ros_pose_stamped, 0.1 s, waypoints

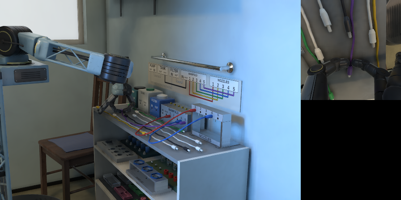R 617 29 4, -1 0 -100, -94 34 1, 4, tips 0 -16 158, 30 125 157, 0 12 160, -30 125 157. Camera -273 -1701 491, 52 83 -21, 85 -53 0
pose: {position: {x: 0.6170, y: 0.0286, z: 0.0041}, orientation: {x: 0.573, y: -0.819, z: -0.003, w: 0.005}}
gripper: {position: 0.0044}
thumb: {thumb_x: 0.0000, thumb_y: -0.0156, thumb_z: 0.1578}
index: {index_x: 0.0303, index_y: 0.1248, index_z: 0.1566}
middle: {middle_x: 0.0000, middle_y: 0.0121, middle_z: 0.1604}
ring: {ring_x: -0.0303, ring_y: 0.1250, ring_z: 0.1568}

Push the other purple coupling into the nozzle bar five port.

pose: {position: {x: 0.6170, y: 0.0280, z: 0.0042}, orientation: {x: 0.573, y: -0.819, z: -0.007, w: 0.007}}
gripper: {position: 0.0000}
thumb: {thumb_x: 0.0000, thumb_y: -0.0127, thumb_z: 0.1578}
index: {index_x: 0.0303, index_y: 0.1242, index_z: 0.1574}
middle: {middle_x: 0.0000, middle_y: 0.0084, middle_z: 0.1604}
ring: {ring_x: -0.0303, ring_y: 0.1256, ring_z: 0.1562}
